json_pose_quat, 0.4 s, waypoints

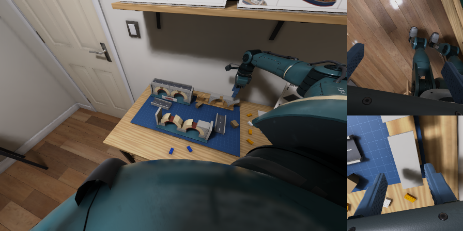R 435 -612 959, 0 0 -100, 69 -73 0, 53. L 300 301 1193, 0 0 -100, 0 -100 0, 110. Base. Head -26 50. Camera 98 -34 1409, 57 -28 -77, -44 -90 0
{"right": {"position": [0.435, -0.612, 0.959], "rotation": [0.001, -0.929, -0.371, 0.000], "gripper": 0.053}, "left": {"position": [0.300, 0.301, 1.193], "rotation": [0.001, 1.000, 0.000, 0.000], "gripper": 0.110}, "base": [0.000, 0.000, 0.000], "head": [-0.461, 0.876]}

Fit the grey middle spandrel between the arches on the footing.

{"right": {"position": [0.437, -0.616, 0.899]}, "head": [-0.460, 0.874]}
